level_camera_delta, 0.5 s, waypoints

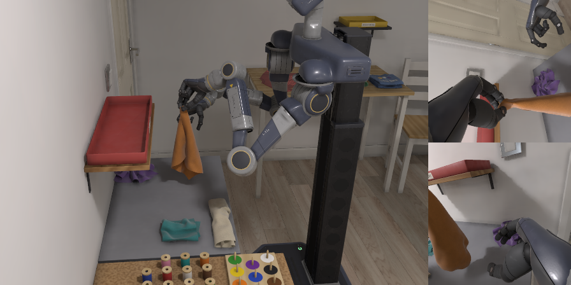R -93 770 1703, -2 63 -78, -98 -18 -12, 45, tips 15 17 124, 24 77 126, 7 77 125, -10 40 66, -21 39 60. L -107 598 1487, -60 77 -22, 51 15 -85, 0, tips 16 -44 122, 22 -59 125, 6 -53 123, -10 -43 56, -22 -41 51. Base. Camera 942, 0 44 90, 100 0 0

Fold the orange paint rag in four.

R500500500500500500499t500501500i500500500m500500500r500500500l500500500 L495498498484529515500t502479490i499513495m499509495r500500500l500500500 B500500500
